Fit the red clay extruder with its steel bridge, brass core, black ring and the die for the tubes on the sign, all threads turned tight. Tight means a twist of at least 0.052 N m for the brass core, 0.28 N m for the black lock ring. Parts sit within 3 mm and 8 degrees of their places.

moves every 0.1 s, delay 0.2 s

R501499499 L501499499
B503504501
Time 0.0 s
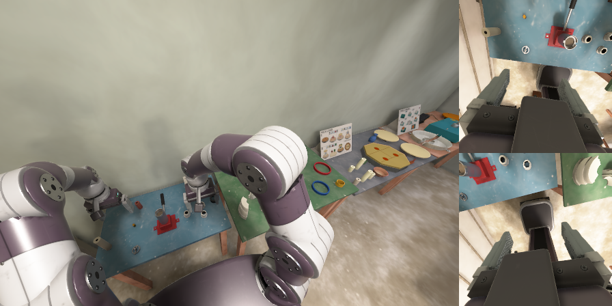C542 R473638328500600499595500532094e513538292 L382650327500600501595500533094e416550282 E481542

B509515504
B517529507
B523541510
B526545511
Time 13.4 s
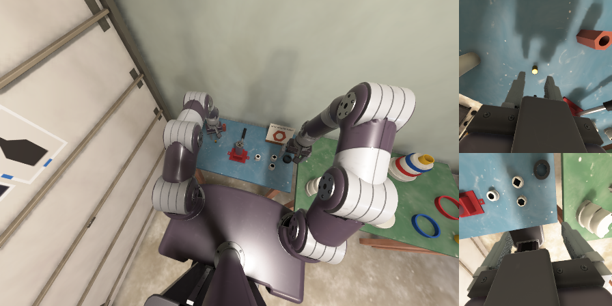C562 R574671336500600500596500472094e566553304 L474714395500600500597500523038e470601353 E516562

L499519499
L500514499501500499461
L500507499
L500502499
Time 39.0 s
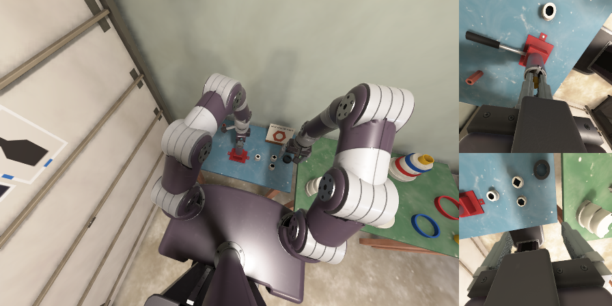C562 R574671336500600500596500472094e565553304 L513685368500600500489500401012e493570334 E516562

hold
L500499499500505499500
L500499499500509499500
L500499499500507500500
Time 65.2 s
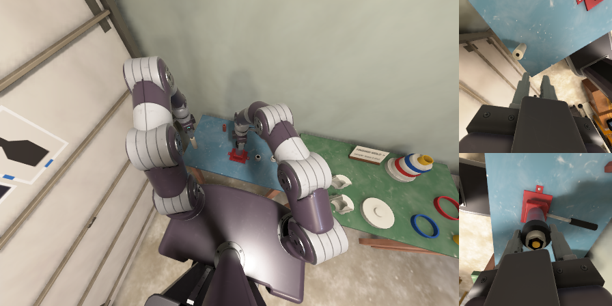C562 R513689367500600499498501600052e529582321 L444671373501600500550500413024e452557332 E516562

R502499498501519500500
R502499498501519499500
R502499498501519499500
R502499498501521499500
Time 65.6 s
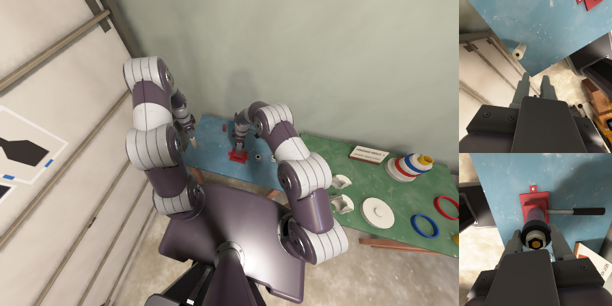C562 R513689367500600499525501597052e529582321 L444671373501600500550500413024e452557332 E516562

R502499498501533499500
R502499497501545499500
R502499497501540499500
R502499497501527499500
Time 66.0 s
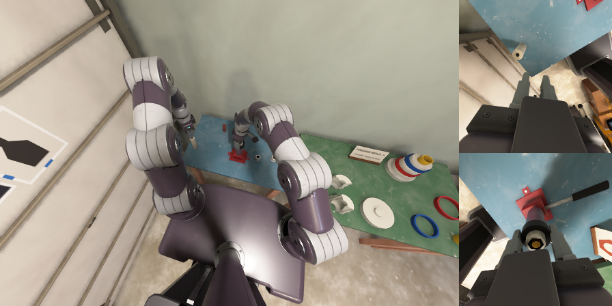C562 R513689367500600499566501575052e529582321 L444671373501600500550500413024e452557332 E516562

R502499497500520499500
R502499497500519499500
R501499497500519499500
R501499497500521499500
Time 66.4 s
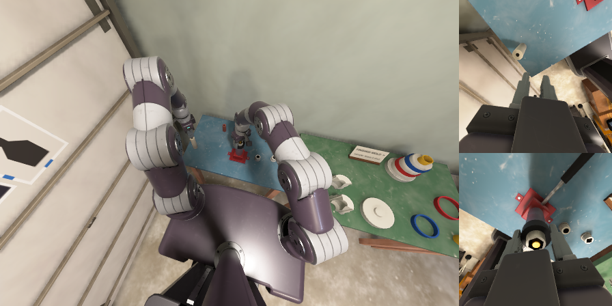C562 R513689367499600500586501550052e529582321 L444671373501600500550500413024e452557332 E516562

R501499497500534499500
R501499497500548499500
R501499497500555499500
R501499497500554499500
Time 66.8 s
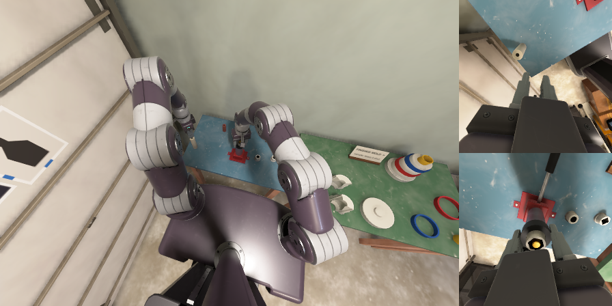C562 R513689367499600500600501500052e529582321 L444671373501600500550500413024e452557332 E516562

R501499497500542499500
R500499497500528499500
R500499497500520499500
R500499497500518499500
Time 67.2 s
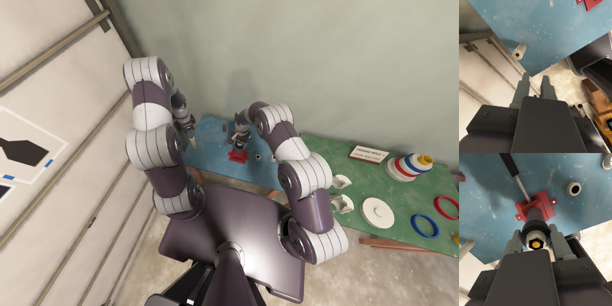C562 R513689367499600500582500442052e529582321 L444671373501600500550500413024e451557332 E516562

R500499497500518500500
R500499497500521500500
R500499497500534500500
R500499497500548500500
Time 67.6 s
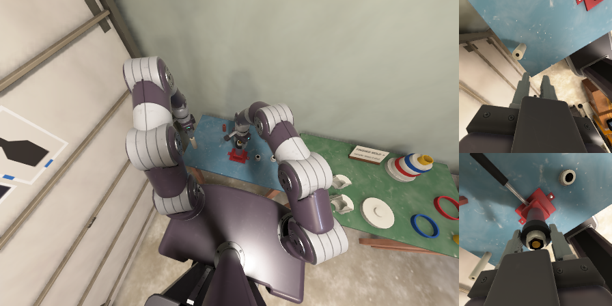C562 R513689367500600500562500422052e529582321 L444671373501600500550500413024e451557332 E516562

R500499497500556500500
R499499497500557500500
R499499498500556500500
R499499498500553500500
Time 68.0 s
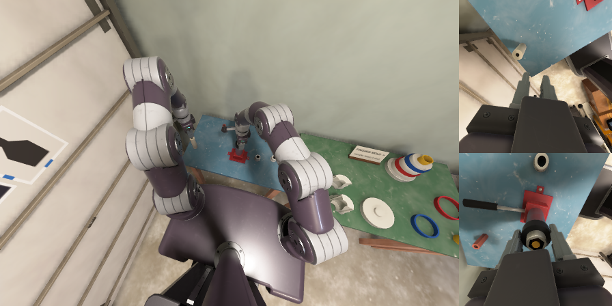C562 R513689367500600500491500400052e529582321 L444671373501600500550500413024e451557332 E516562

R499499498500542500500
R500499498500528500500
R500499499500520500500
R500499499500519500500
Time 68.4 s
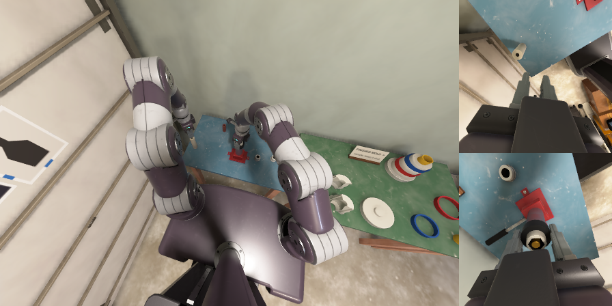C562 R513689367500600500436500423052e529582321 L444671373501600500550500413024e451557332 E516562

R500499499500519500500
R500499499500517500513
R500499499500511500500
hold
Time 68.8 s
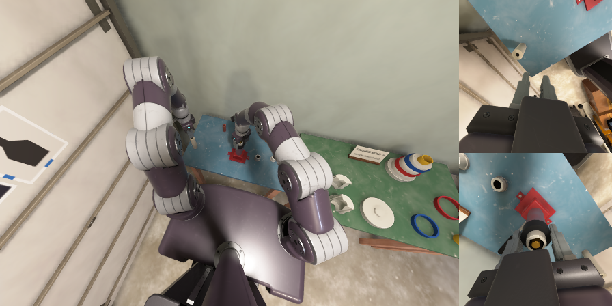C562 R513689367500600500418500443065e529582321 L444671373501600500550500413024e451557332 E516562

hold
R501499498500496500500
R501499498500477500500
R500499499500456500500
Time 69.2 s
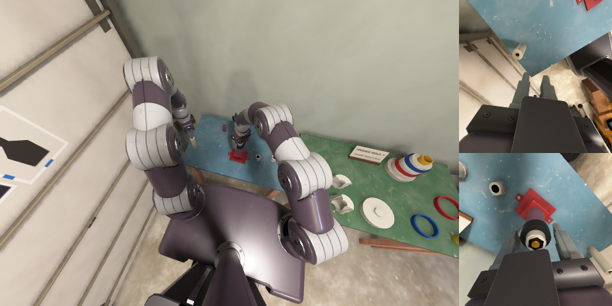C562 R513689367500600500416500446065e529582321 L444671373501600500550500413024e452557332 E516562

R500499499500445500500
R501499499500443500500
R501499499500443500500
R501499499500444500500
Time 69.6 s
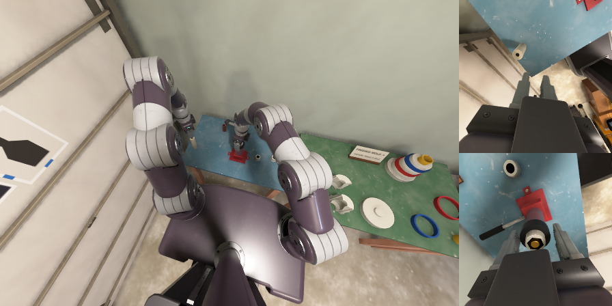C562 R513689367500600500474500403065e529582321 L444671373501600500550500413024e452557332 E516562

R500499499500444500500
R501499499499443500500
R501499499499444500500
R501499499500444500500
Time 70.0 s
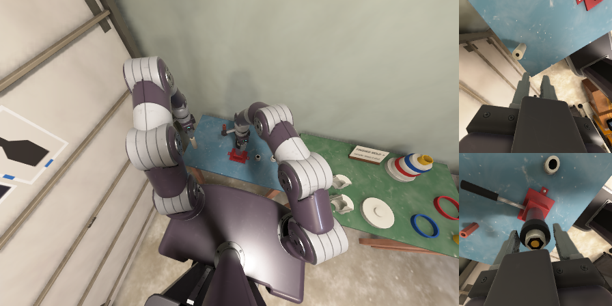C562 R513689367500600500554500416065e529582321 L444671373501600500550500413024e452557332 E516562

R500499499500444500500
R500499499500444500500
R501499499499443500500
R501499499499443500500
